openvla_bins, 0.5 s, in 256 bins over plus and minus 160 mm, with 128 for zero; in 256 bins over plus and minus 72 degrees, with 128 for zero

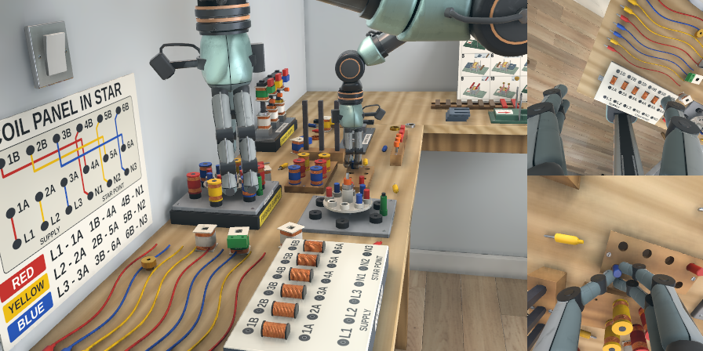R 216 -36 1470, 5 95 32, 6 32 -95, 0, tips 0 -9 145, 12 13 147, -12 4 145. L -35 -18 696, 6 94 32, -13 -31 94, 126, tips 0 75 145, 12 -74 147, -12 -74 147. Base. Camera 1288, -5 -94 -32

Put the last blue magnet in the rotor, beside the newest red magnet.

112 108 96 127 118 124 0 128 128 128 128 128 128 128 128 128 128 128 128 128 128 128 255 128 128 128 128 128 128 128 128 128 128 128 128
